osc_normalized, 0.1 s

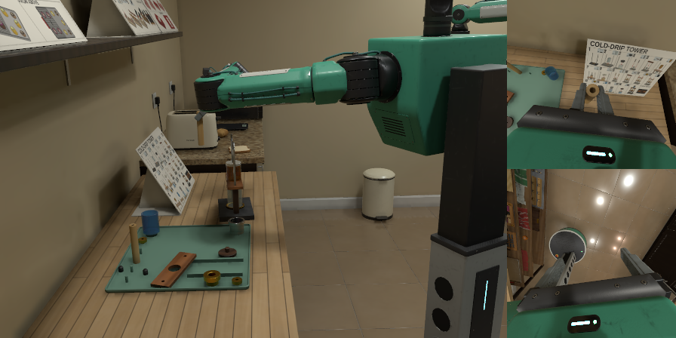R 374 -445 1349, 0 0 -100, 0 -100 0, 110. L 717 459 1229, 36 61 -71, 86 -51 0, 21. Camera -974 1066 1555, 86 -42 -29, -44 -90 -3

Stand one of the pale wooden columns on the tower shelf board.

[-0.001, -0.002, 0.000, 0.000, 0.000, 0.000, -1.00, 0.032, -0.138, 0.081, 0.000, 0.000, 0.000, 0.78]
